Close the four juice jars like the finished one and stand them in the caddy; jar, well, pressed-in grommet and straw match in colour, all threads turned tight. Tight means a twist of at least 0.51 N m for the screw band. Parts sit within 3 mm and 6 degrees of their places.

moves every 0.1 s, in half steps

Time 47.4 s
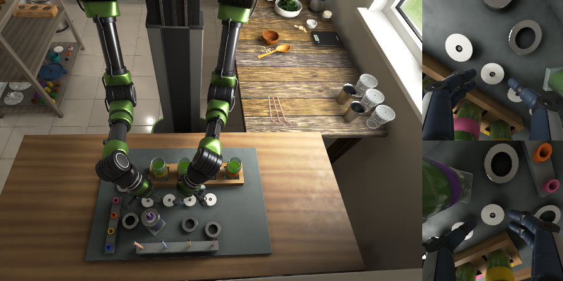C559 R450724322499600500407499538055t500464645i512536647m488536646e420685412 L489724324500600500421500439055t500536646i512464646m488465646e517686418

hold
R501510502 L500510500
R501522502500502497500 L500522500498500501500
R502532503 L500530500
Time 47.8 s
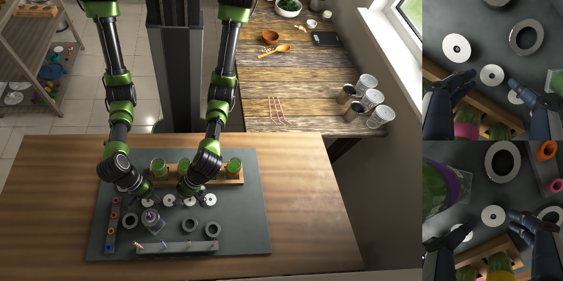C559 R450726322500600500408500538055t500464645i512536647m488536646e420685413 L489727323500600500421500439055t500536646i512464646m488465646e517686418

R501532502 L501530502
R501524502 L500522503
R500514503 L500514503
hold
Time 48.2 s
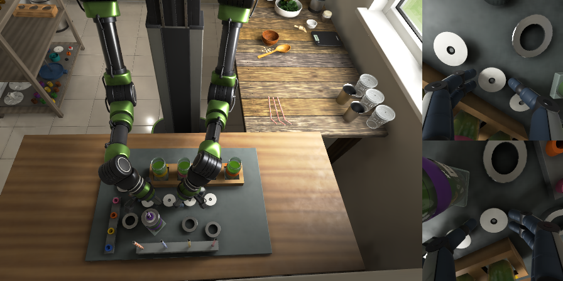C559 R450731322500600500408500539055t500464645i512536647m488536646e420686413 L489731323500600500421500439055t500536646i512464646m488465646e517686419

hold
hold
R501498502t500505500i500495500m500495500 Lt500495500i500505500m500505500
hold
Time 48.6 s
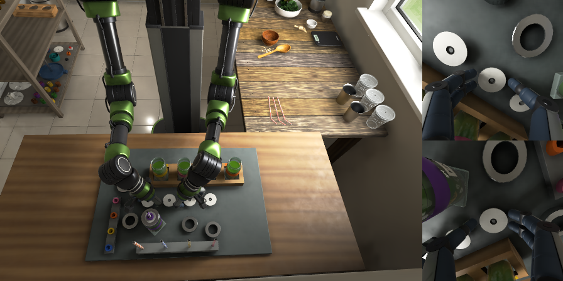C559 R450731322501600500408500539051t500465646i512534647m488534646e420686413 L489731323500600500421500439051t500535646i512466646m488466646e517686419

Rt500505500i500495500m500495500 Lt500495500
Rt500504500i500495500m500495500 Lt500496500i500504500m500505500
Ri500498500m500498500 Li500501500m500502500
Rt500503500i500498500m500498500 Lt500497499i500501500m500502500
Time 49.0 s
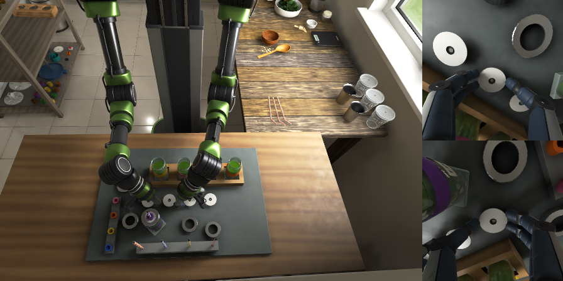C559 R450731322500600500408500539044t500469646i512530647m488530647e420686413 L489731323500600499421500439044t500531646i512470646m488470647e517686419

R500494503i500498500 L501494502t500497499i500502500m500502500
R500486503t500503499 L501486502
R500472503i500497499m500498499 L501468502
R500454503 L500448503m500503499
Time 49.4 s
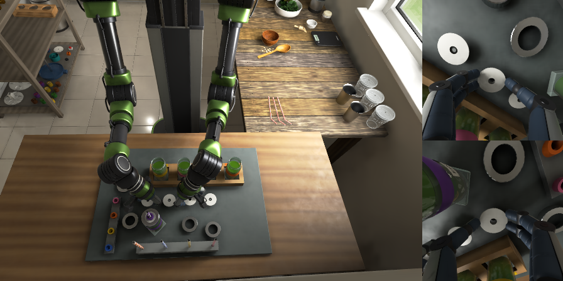C559 R450729322501600500408500539043t500470645i512530647m488530647e420686413 L489728323500600499421500439043t500530645i512470646m488469647e517686419

R501430504500498500500 L500422503
R504406509 L500398503
R508390519 L505384511
R512384531500498500500 L516380526
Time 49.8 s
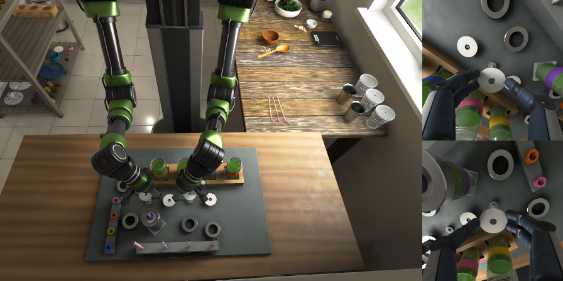C559 R451711324501600500407501538043t500470645i512530646m488529646e420684411 L490710324500600499421499439043t500530645i512470646m488470646e516684416

R516390547501496502500 L531390547
R524398561501494502500 L545404566
R530416577500492500500 L555428584
R537440589500490500500 L562454594503500500500
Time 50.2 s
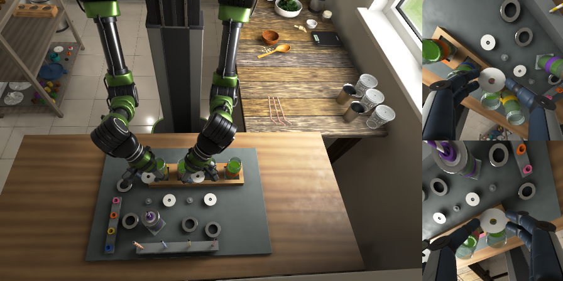C559 R455694334500600499406501534043t500470645i512530646m488529646e422684412 L498693336500600499421499439043t500530645i512470646m488470646e519685418

R534468589502492499500 L561478592
R529490575503494500500 L550496577
R519508550503496500500 L535508556
R510514527 L520514532
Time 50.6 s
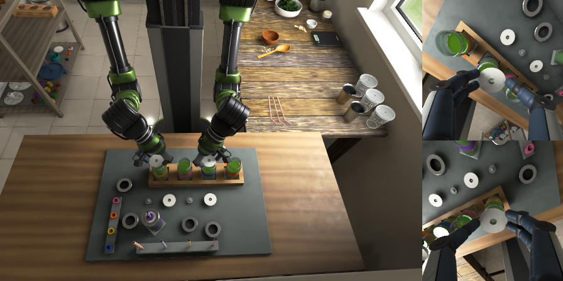C559 R460693347500600500405500531043t500470645i512530646m488529646e423687418 L506693348499600499421499439043t500530645i512470646m488470646e522689427

R504516512 L510514517
R501510504 L503510508
R500508503 L501506504
R500502503
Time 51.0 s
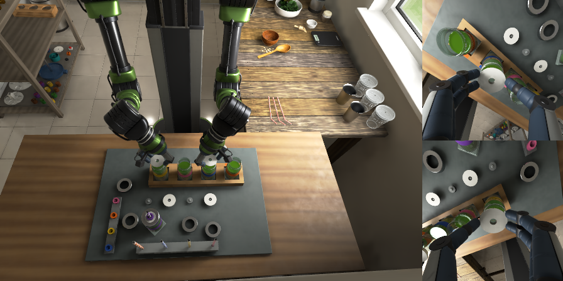C559 R461695347500600500405500531043t500470645i512530646m488529646e423688420 L507695350500600500421500439043t500530645i512470646m488470646e523690430

L500500503
hold
hold
R496508505 L498508501
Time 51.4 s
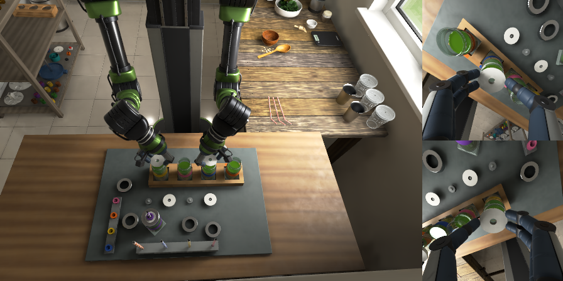C559 R461695347500600500405500530043t500470645i512530646m488529646e423688420 L507695350500600500421500439043t500530645i512470646m488470646e523690430

R496518508 L497518502
R496526508 L498526504
R497526507 L500526503
R498522504 L500520503
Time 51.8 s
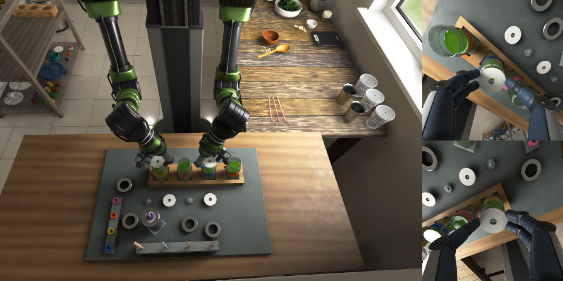C559 R460699348500600500405500530043t500470645i512530646m488529646e422689423 L507699350500600500421500439043t500530645i512470646m488470646e523691432

R500516503i500498500m500499500 L501514502t500499500i500501500m500502500
Rt500501500i500499500 Lm500501500
Rt500499500i500501500m500501500 Lt500501500i500499500m500499500
Rt500497500i500502500m500502500 Lt500502500i500498500m500498500
